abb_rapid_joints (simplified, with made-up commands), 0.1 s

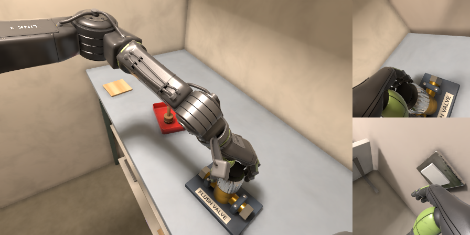R joints 29 7 -4 123 -13 -59 91, 590 -226 1212, 90 42 -7, 43 -87 25, 96, tips 15 -12 123, 21 106 124, 4 106 125, -13 107 122, -28 104 102. L joints 86 17 -100 88 54 -58 63, 553 -23 927, -1 -1 -100, -94 35 1, 68, tips 15 -5 124, 21 -89 126, 4 -88 125, -13 -88 122, -28 -90 109. Torso joints 447. Camera 290 -188 1359, 37 64 -67, 89 -46 6
T_ROB_R: MoveAbsJ [29.3,7.3,-4.1,123.0,-13.4,-58.9,90.6], v10, fine, tool0;
T_ROB_R: g_MoveTo 96.0;
T_ROB_R: Set_thumb [14.9,-12.0,123.1];
T_ROB_R: Set_index [21.1,105.6,124.2];
T_ROB_R: Set_middle [3.9,106.3,125.3];
T_ROB_R: Set_ring [-12.6,106.7,121.6];
T_ROB_R: Set_little [-28.1,104.3,102.2];
T_ROB_L: MoveAbsJ [86.0,17.3,-99.5,88.0,53.6,-58.2,63.4], v10, fine, tool0;
T_ROB_L: g_MoveTo 68.2;
T_ROB_L: Set_thumb [15.2,-5.1,124.4];
T_ROB_L: Set_index [21.5,-88.5,125.6];
T_ROB_L: Set_middle [4.2,-88.1,125.5];
T_ROB_L: Set_ring [-12.8,-87.8,121.6];
T_ROB_L: Set_little [-28.0,-90.4,108.8];
Set_torso [446.8];

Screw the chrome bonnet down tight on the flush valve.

T_ROB_R: MoveAbsJ [29.2,7.3,-4.1,123.0,-13.4,-58.9,90.6], v10, fine, tool0;
T_ROB_L: MoveAbsJ [84.9,10.3,-98.4,84.9,48.6,-76.4,88.6], v300, fine, tool0;
T_ROB_L: g_MoveTo 68.3;
T_ROB_L: Set_thumb [15.0,-5.2,124.5];
T_ROB_L: Set_index [21.5,-88.3,125.6];
T_ROB_L: Set_middle [4.0,-89.0,125.5];
T_ROB_L: Set_ring [-12.7,-87.7,121.6];
T_ROB_L: Set_little [-27.8,-89.6,109.1];
